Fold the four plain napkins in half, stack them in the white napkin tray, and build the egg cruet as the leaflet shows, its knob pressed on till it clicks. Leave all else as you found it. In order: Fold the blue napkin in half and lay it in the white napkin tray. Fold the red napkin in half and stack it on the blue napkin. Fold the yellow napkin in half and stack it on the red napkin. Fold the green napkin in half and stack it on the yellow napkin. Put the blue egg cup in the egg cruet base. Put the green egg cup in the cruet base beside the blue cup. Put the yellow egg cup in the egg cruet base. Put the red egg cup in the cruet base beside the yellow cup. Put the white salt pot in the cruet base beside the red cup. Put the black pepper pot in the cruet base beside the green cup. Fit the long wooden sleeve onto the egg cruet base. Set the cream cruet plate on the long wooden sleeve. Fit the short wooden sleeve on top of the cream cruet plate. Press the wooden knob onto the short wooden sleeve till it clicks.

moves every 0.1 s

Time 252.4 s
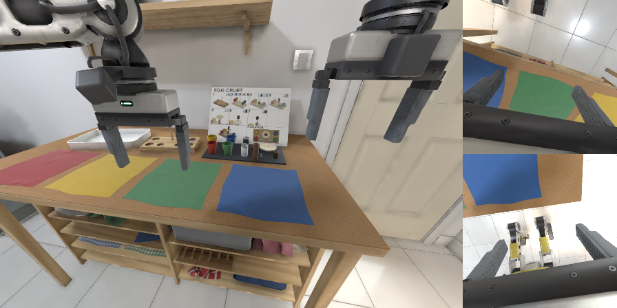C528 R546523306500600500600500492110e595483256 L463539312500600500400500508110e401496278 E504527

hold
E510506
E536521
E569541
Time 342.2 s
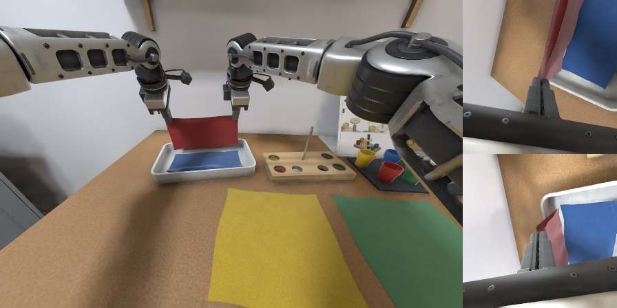C532 R503545386494588547511547412002e552506305 L446545379494588547512547413002e421503287 E493531

R498506517505500501500 L498505517504500501500
R499503511 L499503510
R500501504501500500500 L499501504
L499500501501500500500
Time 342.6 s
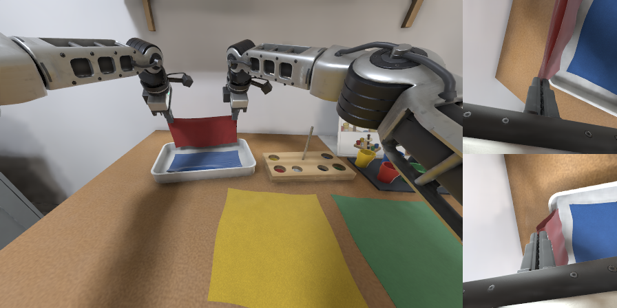C532 R502547390494587550511550414002e550509306 L446546383493587549511550414002e423506289 E493531

hold
hold
hold
hold
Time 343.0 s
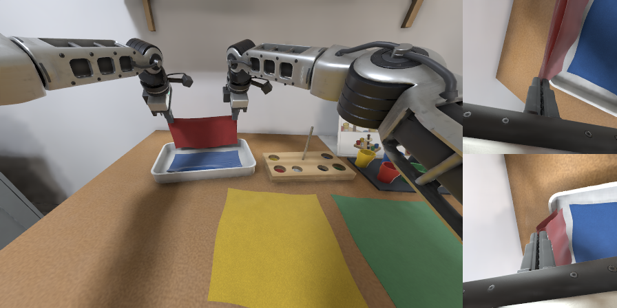C532 R502546390494587550511550414002e550509306 L446546383493587550511550414002e423506289 E493531

hold
hold
hold
R500500500
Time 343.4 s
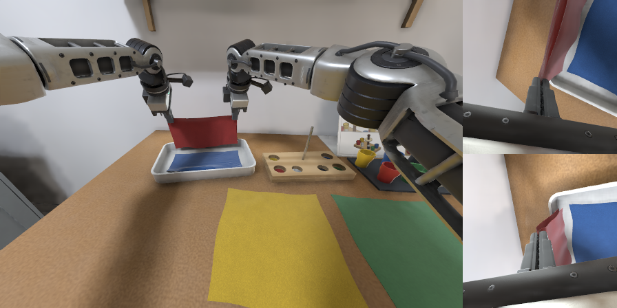C532 R502546390494587550511550414002e550509306 L446546383493587550511550414002e423506289 E493531

hold
hold
hold
hold
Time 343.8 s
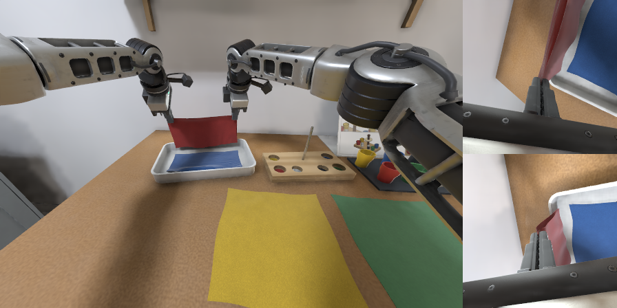C532 R502546390494587550511550414002e550509306 L446546383493587550511550414002e423506289 E493531

hold
hold
hold
hold
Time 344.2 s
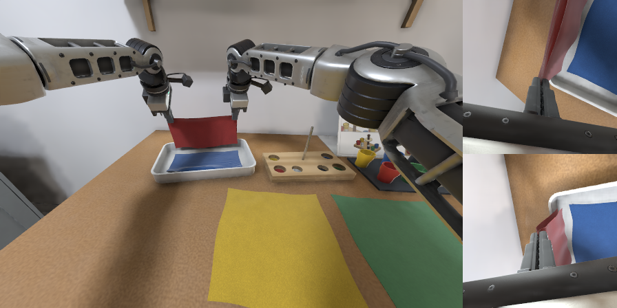C532 R502546390494587550511550414002e550509306 L446546383493587550511550414002e423506289 E493531

hold
hold
hold
R500504498 L500503498
R500508496 L501507495
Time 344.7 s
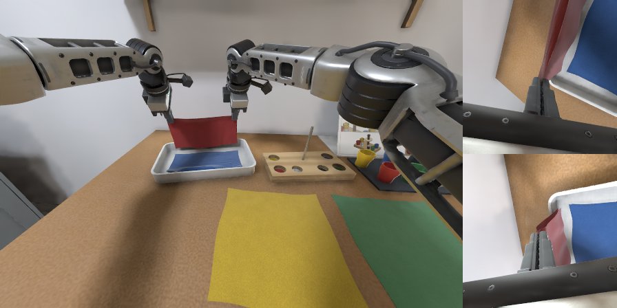C532 R502547390494587550511550414002e550509306 L446547382493587550511550414002e423506289 E493531

R501510494 L501510494
R501511493 L501511493e493497496
R501511491e511496498 L501512491e492496495
R501512490 L501512490500500499500
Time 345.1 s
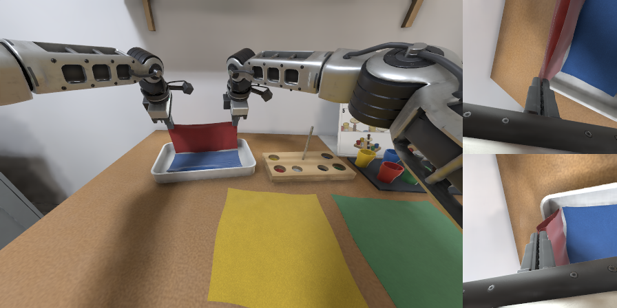C532 R503552387494587550511550414002e555508306 L446551379493586550511550414002e419505287 E493531

R502511489 L502512489
R502512489 L502512489
R502511488 L502511488
R501510488 L501510488
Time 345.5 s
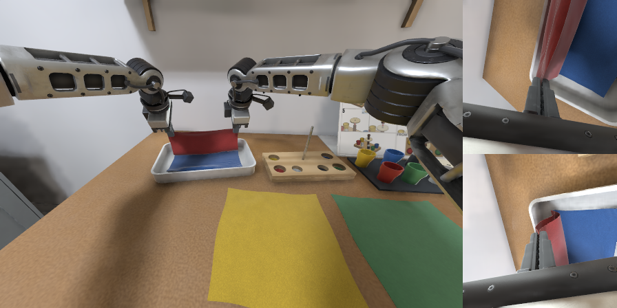C532 R503557382494587550511550414002e560507306 L447557374494587550512550414002e415504285 E493531

R501510488 L501510488
R501511488 L502511488
R502511488 L502511488
R502511488 L502511488
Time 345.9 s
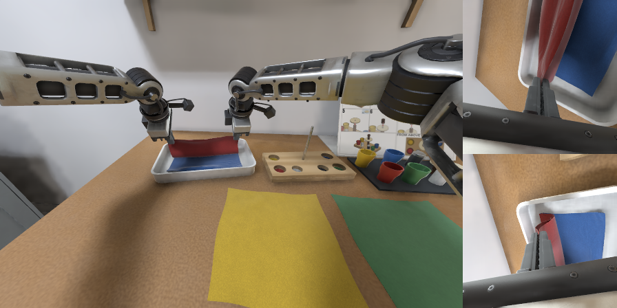C532 R504561377494586550511550414002e564507305 L448561369494587550512550414002e411503283 E493531

R501511488 L501511488
R501511488 L501511488
R502511488 L502510488
R502511489 L502510488
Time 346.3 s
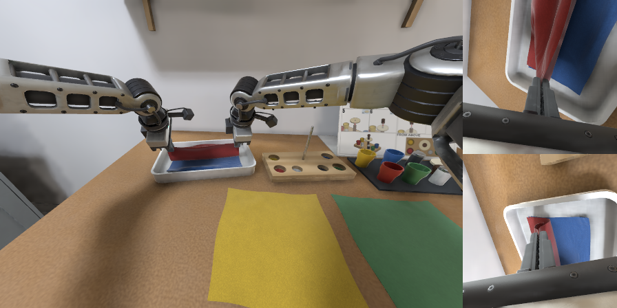C532 R505566371494587550511550414002e567506304 L448566364494587550512550414002e409503281 E493531

R501510489 L501511488
R501510488 L501511489
R502510488 L502511488
R502511488 L502511488
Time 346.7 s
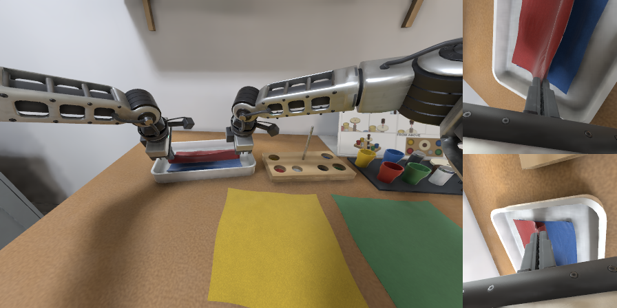C532 R505570366494587550511550414002e570507304 L449570359494587550512550414002e407503280 E493531

R502511489 L501510489
R501510489 L501509490499500500500
R501508491 L501508490
R501507492 L501508492
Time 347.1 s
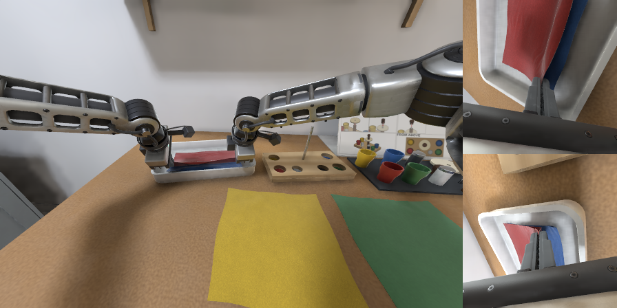C532 R506574362494587550511550414002e571507303 L450574355494587549511549414002e405504279 E493531

L501504496
hold
R500500500 L500500500
Re498496499
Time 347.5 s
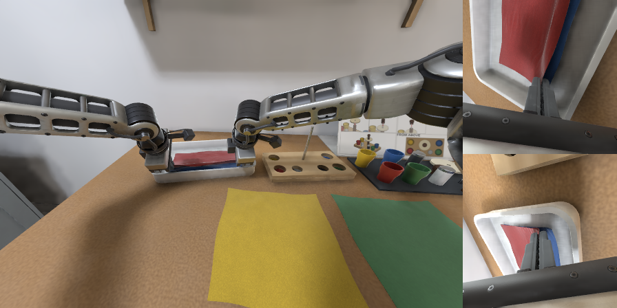C532 R506575361494587550511550414002e572507303 L450575353494587549512549414002e405504279 E493531

hold
hold
hold
R500500500500500500516 L500500500500500500516
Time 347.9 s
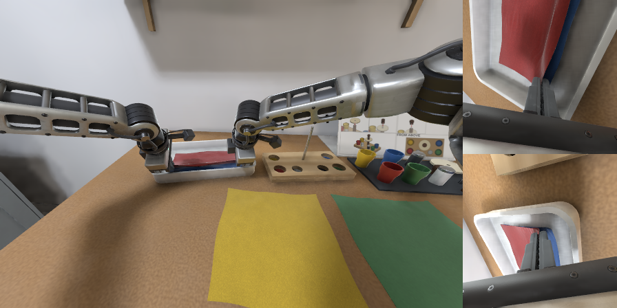C532 R506576361494587550511550414002e571506303 L450576353494587549512549414003e405504279 E493531

hold
hold
hold
R500499499 L500499499
R500496498 L500496498
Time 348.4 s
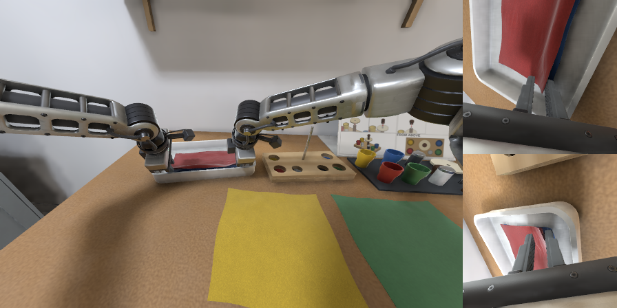C532 R506575360494587550511550414018e571506303 L450575353494587549512549414018e405504279 E493531

R501493496 L500493496
R501490494 L501490494
R501487493 L501487493
R501485492 L501485492
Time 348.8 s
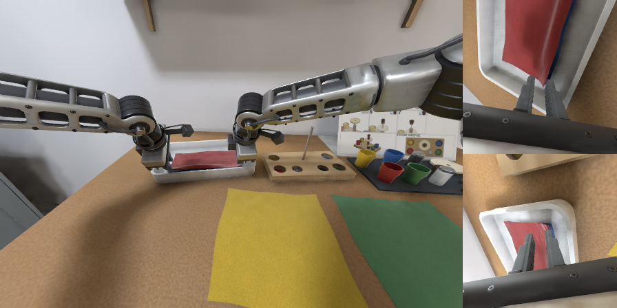C532 R506571358494587550511550414018e573504302 L450571351494587549512550414018e404502277 E493531

R501484491 L501484491
R501483490 L501482490
R501482490 L502482490
R502482490 L502482490
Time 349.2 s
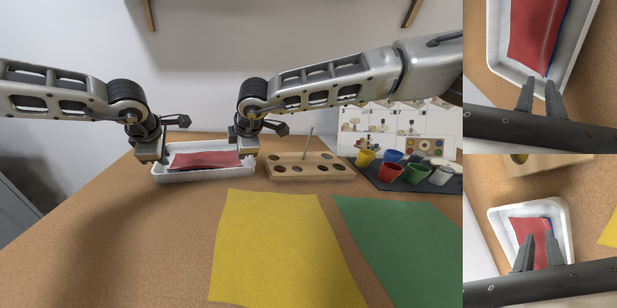C532 R507564354494586550511550414018e575500299 L451564347494587549512550414018e402498273 E493531

R501486492 L501486492
R500493496
hold
R500501500
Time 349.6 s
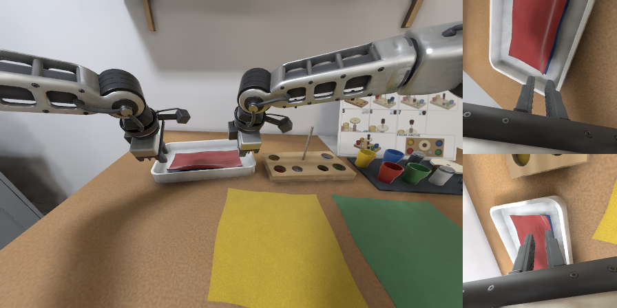C532 R507560352494587550511550414018e576499298 L451560345494587549512549414018e401497271 E493531

hold
R504501496499500500526 L504501496499501500526
R511502488497501500500 L510502491498501500500
R517503480495502500500 L517503485496502500500
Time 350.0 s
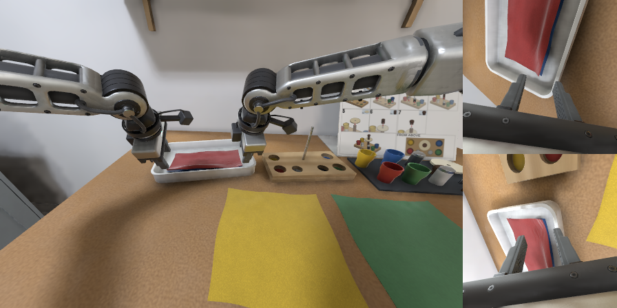C532 R510561349494588547510548413044e578499297 L454561342494588547511548413044e402497272 E493531

R521504475493503500500 L521504481493503500500
R524505472491503500500e521498488 L523505478491504500500
R526506469491504500500 L525505476491504500500
R526505468491504500500 L526505475491504500500
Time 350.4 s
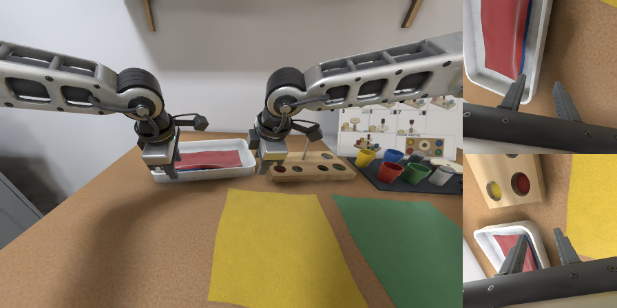C532 R520563336496593537505537407044e588498292 L464563333497593536505537407044e406495274 E493531

R527506468491504499500 L526506476491504500500
R527506468491503499500 L526506476491504500500e515496507
R527506468490503500500 L526505476491504500500
R527505468490504500500 L526505476491504500500
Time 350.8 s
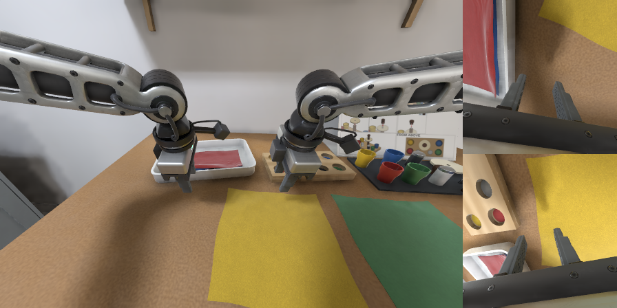C532 R532565322498597524501524403044e599501286 L475565322498597524500524403044e413494277 E493531

R526505468491504499500 L526506476491504499500
R526505468491504499500 L526505475492503499500
R527505468491504500500e523510478 L526504475492503500500
R526505469491504500500 L525505476491504500500
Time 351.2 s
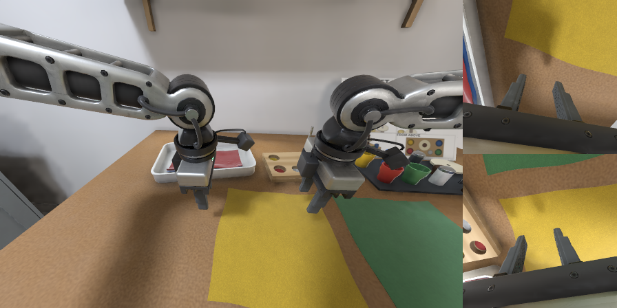C532 R543568309499599511495511401044e609506277 L486567312499599512495512401044e420494281 E493531

R524504470491503499500 L524504477491504500500
R522504473491503499500 L521504480492503500500
R519504477493503500500 L519503483494503499500
R513502485496502500500 L513503488496502499500
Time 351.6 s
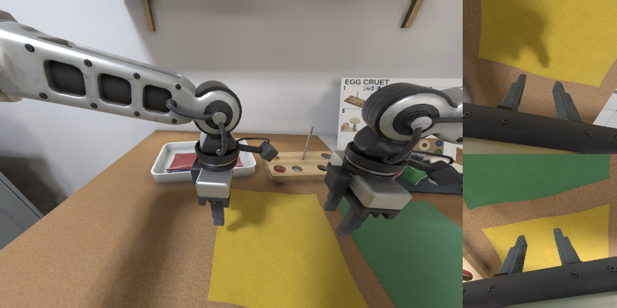C532 R552569298499600500491500400044e617513269 L495569303500600501490501401044e426496285 E493531

R506501493 L506501494
hold
hold
hold
R499503500 L499503500e502498499
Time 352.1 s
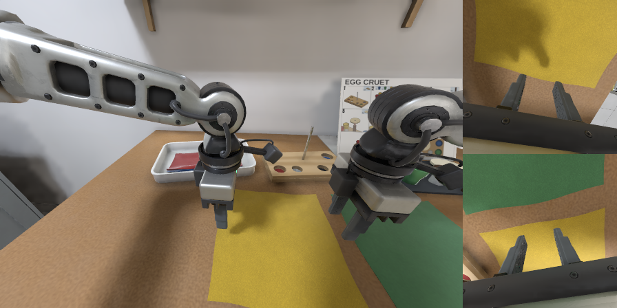C532 R553569297500600500490500400044e619514267 L496569302500600500490501401044e428496285 E493531

R499507500 L499508500
R499512500 L499512500
R499515500 L499516500
R499517499 L499517499499500501500
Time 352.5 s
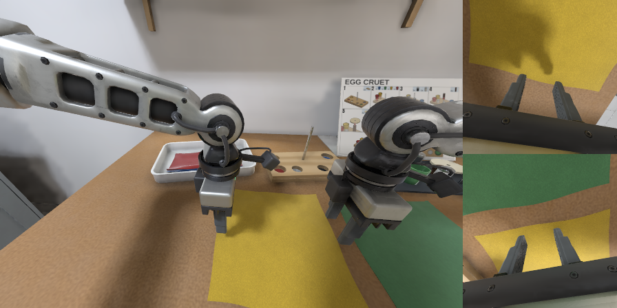C532 R552574297500600500490500400044e619516268 L495574303500600501490501401044e428497286 E493531

R499516499 L499517499
R499513500 L499513500
R499509500e500505503 L499510500
R499505500e500505503 L500505500
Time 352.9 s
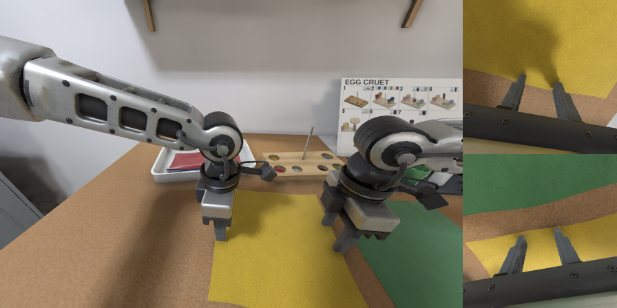C532 R552580297500600500490500400044e619518270 L495580302499600500490500401044e429500288 E493531

hold
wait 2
L500500500
R500501500 L500501500
hold
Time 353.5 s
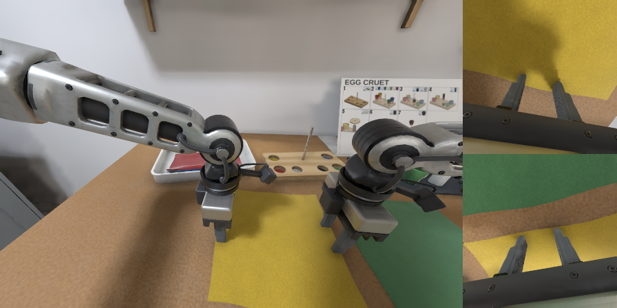C532 R552580297500600500490500400044e619519270 L495581302499600500490500401044e429500288 E493531

L500501500
R500501500 L500501500
L500502500
R500501500
R500501500 L500502500
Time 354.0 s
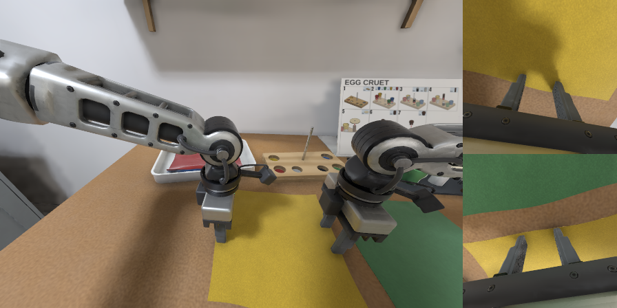C532 R552581297500600500490500400044e619519270 L495581302499600500490500401044e429501288 E493531

hold
R500501500
R500501500500500499493 L500503500500500500493
R500501500
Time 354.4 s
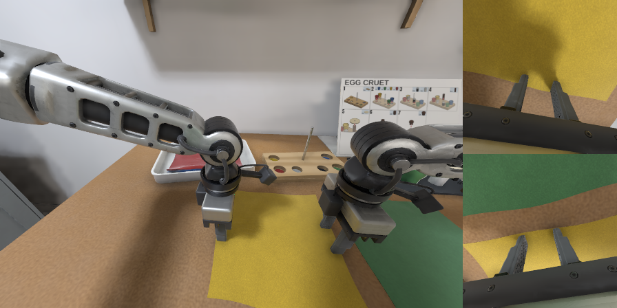C532 R552581297500600500490500400042e618519270 L495581302500600500490500401037e429501288 E493531

R500502500500500500500 L499502500
hold
R500501500500500500492 L500502500500500500492
hold
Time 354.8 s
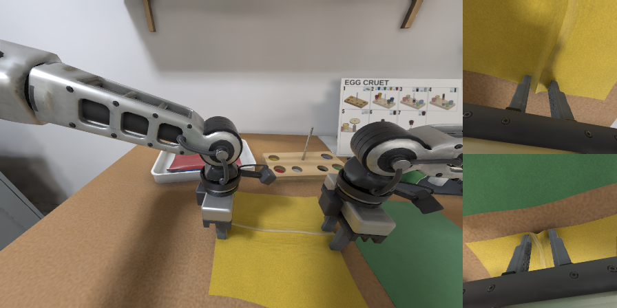C532 R552581297500600500490500400029e618519270 L495581302500600500490500401029e429501288 E493531

R500502500 L500503500
hold
R500502500500500500493 L500502500500500500493
hold
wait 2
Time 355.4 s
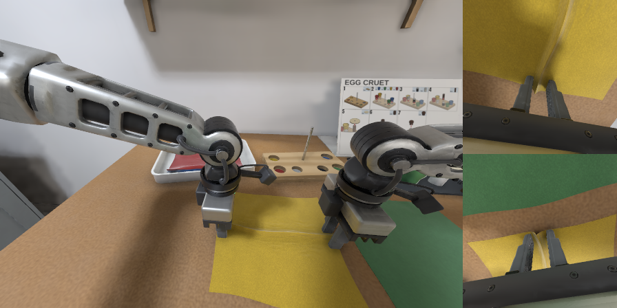C532 R552581297500600500490500400022e618519271 L495581302500600500490500401022e429501288 E493531

R500501500500500500493 L500503500500500500493
hold
R500502501 L499502500
hold
R500502501500500500494 L500502500499500500494
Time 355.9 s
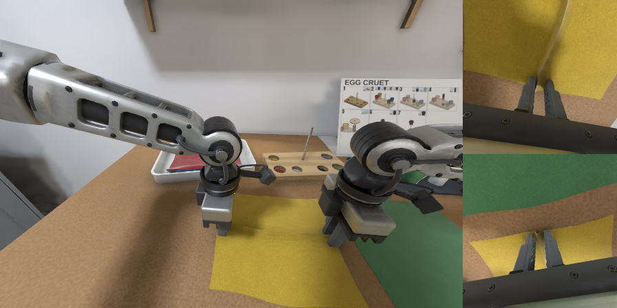C532 R552581297500600500490500400015e618519271 L495581302500600500490500401016e429501288 E493531

hold
L500503500500500500500
hold
R500501500500500500495 L500502500500500500495
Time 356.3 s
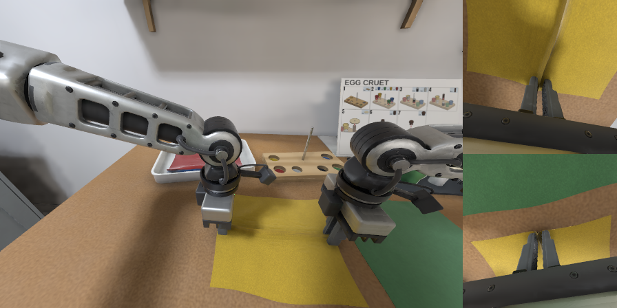C532 R552581297500600500490500400009e618519271 L495581302500600500490500401009e429501288 E493531

R500502500500500500495 L500502500500500500495
hold
L499503500
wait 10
L500504500
hold
L499503500
hold
hold
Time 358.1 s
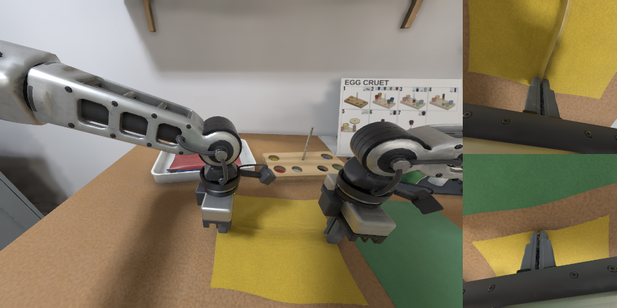C532 R552581297500600500490500400002e618519271 L495581302500600500490500400002e429501288 E493531

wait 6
L500504500
hold
L499503500
hold
hold
hold
hold
hold
L500504500
hold
L499503500
hold
hold
hold
L500504500
hold
hold
L499503500
hold
hold
hold
L500504500
hold
hold
L499503500
hold
hold
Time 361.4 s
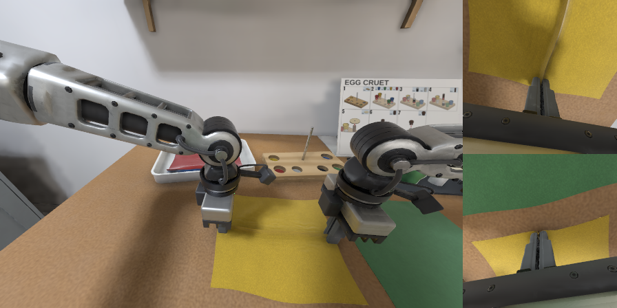C532 R552581297500600500490500400002e618519271 L495581302500600500490500400002e429501288 E493531

R501493500 L499495500
R501484500500501501500 L499486500
R500479500 L500480500
R500479500 L500479500
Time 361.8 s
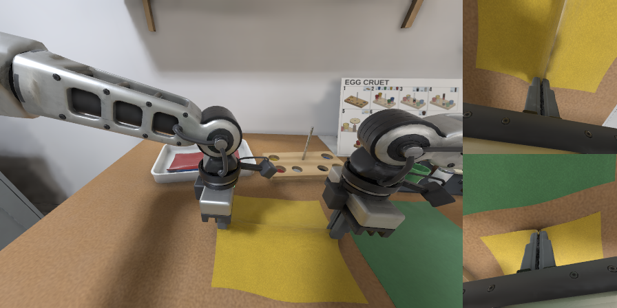C532 R552576296499600500489500401002e619518269 L495576302500600500490500401002e428499287 E493531

R500478501 L500478500
R500477500 L500476500
R500476500 L500476500
R500475500 L500476500
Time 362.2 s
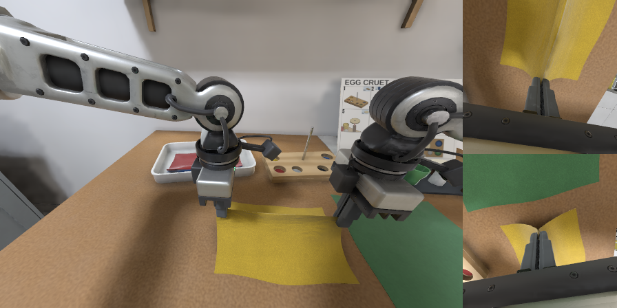C532 R552566297499600500489500401002e618515268 L495566302500600500490500401002e427495284 E493531

R500476500 L500476500
R500476500e496488498 L499476500
R499477502 L498476502
R497478503 L496478503
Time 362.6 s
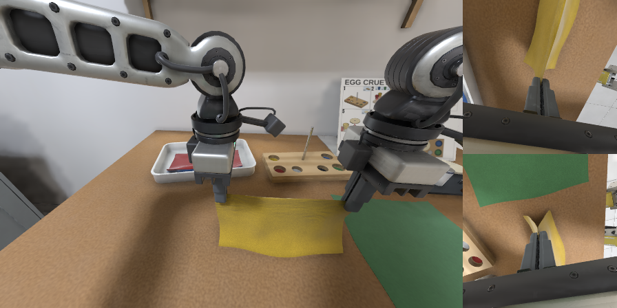C532 R552555297499600500489500401002e617511268 L494556302500600500490500400002e426492282 E493531

R494480507500499500500 L494480505e497493493
R490482511501498499500 L490482508501499500500
R486485516502497499500 L485486512502497500500
R481489520502497500500 L481489515502496500500
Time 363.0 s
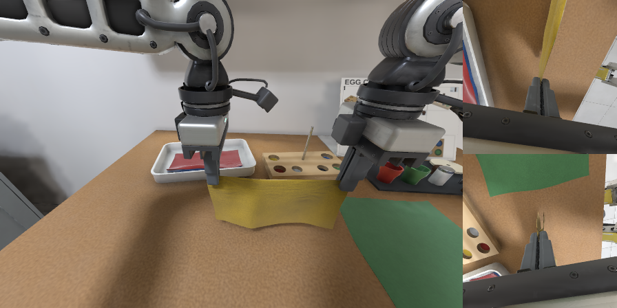C532 R548547301500600501492501400002e612505271 L490548306500600502492502400002e423490279 E493531

R478491525503497500500 L477491518502497501500
R475493528503496500500e475483518 L474492520503496500500
R473494529503496500500 L473493520503496500500
R473494529504496500500 L472494521504496500500
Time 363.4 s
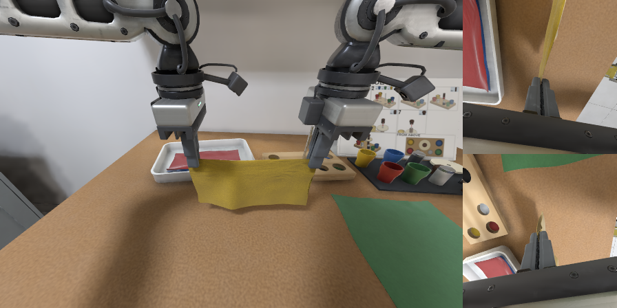C532 R537544313500600505497505400002e602497279 L480544314500600505498505400002e416491276 E493531

R473494530504496500500 L473494522504496501500
R473494530504496500500 L472494522503496501500
R473494530503496500500 L472494521503496500500e489501495
R473494530503495501500 L473494521504495500500e490501495
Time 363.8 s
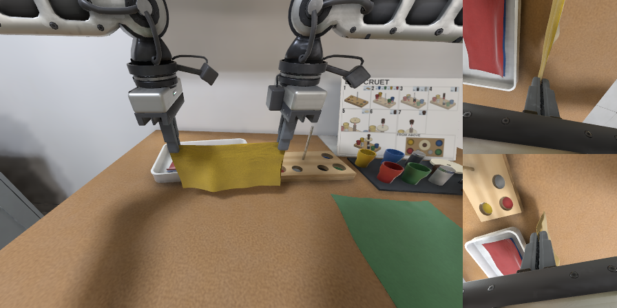C532 R525541325500600510503510401002e590494288 L468541323499600510503510401002e411492274 E493531

R473494530504495501500 L474494522504495500500e492502496
R474494531504496500500 L474495523503496501500e494503498
R476495531504497500500 L476495523504497501500
R479496531505497501500 L479496524504497501500
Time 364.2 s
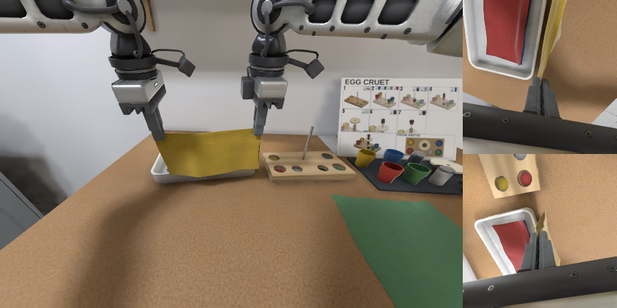C532 R514538339499599515510515402002e577493294 L457539333498599515509515402002e408493273 E493531

R483498531506498501500 L483498526505497501500
R487499532506499501500 L487499529506498501500
R491500533506499501500e482502506 L490500531506499501500
R493501533507499501500 L493501532506500501500
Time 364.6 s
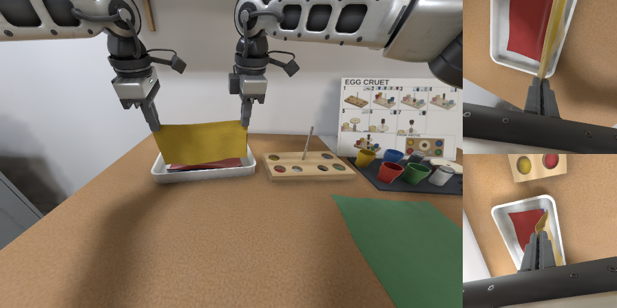C532 R508538352497597523512523403002e568495298 L451538345497597522512523403002e409495276 E493531

R495502532507500500500 L494502532507500501500
R496503532507500500500 L495503531507500501500
R496504532507500501500 L496504531507500501500
R497505530507500501500 L496505530507500501500
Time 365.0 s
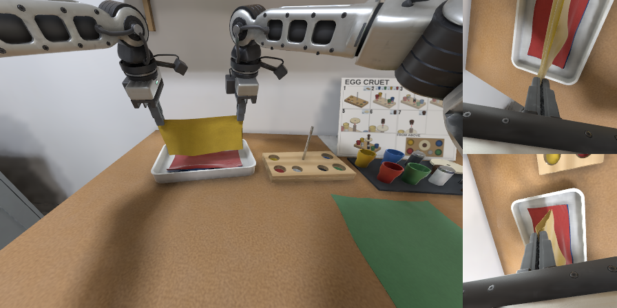C532 R506539366496595532512532406002e561498301 L449540358496595532512532406002e413498281 E493531

R497505529507500501500 L496505529507500501500
R497505527506500501500 L496506527507500501500
R497506527506500501500 L496506526506500501500
R497507526506500501500 L497506525506500501500
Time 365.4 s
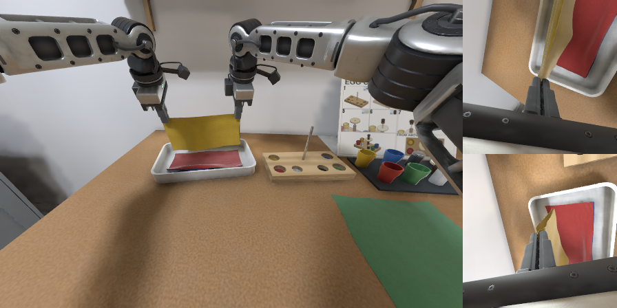C532 R505541376495592539511539409002e556502303 L447542369495592539511540409002e417502285 E493531

R497507524506500500500 L497506524506500501500
R497506522506500500500 L497506522505500501500
R498505520505500501500 L497506520505500501500
R498504517504500501500 L498505517505500501500
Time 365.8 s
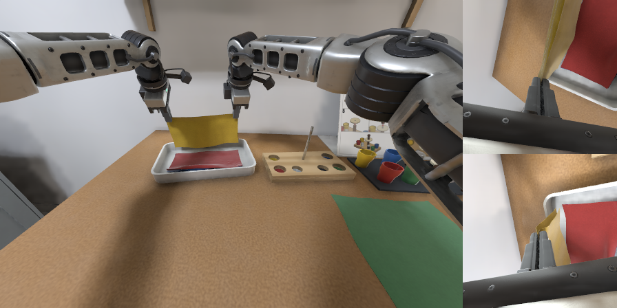C532 R503544388494588547511548413002e551506305 L446545380494588547511547413002e421506288 E493531

R499502510 L498503510
hold
R500500500501500500500
L500499500
